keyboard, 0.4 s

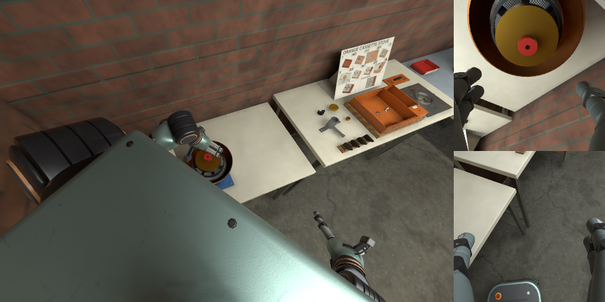R 360 604 40, 42 70 57, 77 6 -64, 126, tips 0 -75 145, 12 74 147, -12 74 147. L -87 583 348, 12 94 32, -88 -5 47, 111, tips 0 65 146, 12 -64 147, -12 -63 147. Base. Camera 916, 0 87 49, 100 0 0

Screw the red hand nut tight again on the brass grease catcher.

esc
